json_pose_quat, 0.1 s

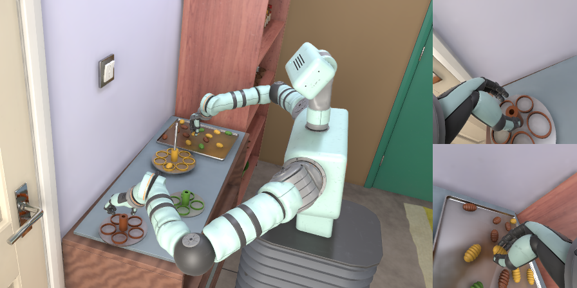R 527 -420 58, 0 1 -100, 67 -75 -1, 16, tips 13 25 104, 18 52 106, 3 54 106. L 551 208 86, 7 -36 -93, -98 -21 0, 45, tips 13 -10 104, 18 -68 106, 4 -68 105. Base. Camera 94 1142 948, 18 -85 -50, -95 -27 12
{"right": {"position": [0.527, -0.420, 0.058], "rotation": [0.003, -0.934, -0.357, 0.000], "gripper": 0.016, "thumb": [0.013, 0.025, 0.104], "index": [0.018, 0.052, 0.106], "middle": [0.003, 0.054, 0.106]}, "left": {"position": [0.551, 0.208, 0.086], "rotation": [0.117, 0.765, -0.617, 0.143], "gripper": 0.045, "thumb": [0.013, -0.010, 0.104], "index": [0.018, -0.068, 0.106], "middle": [0.004, -0.068, 0.105]}, "base": [0.000, 0.000, 0.000]}

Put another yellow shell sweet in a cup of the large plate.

{"right": {"position": [0.519, -0.393, 0.065], "rotation": [0.004, -0.931, -0.365, 0.001], "gripper": 0.001, "thumb": [0.014, 0.032, 0.102], "index": [0.018, 0.047, 0.105], "middle": [0.003, 0.052, 0.105]}, "left": {"index": [0.018, -0.069, 0.105]}}
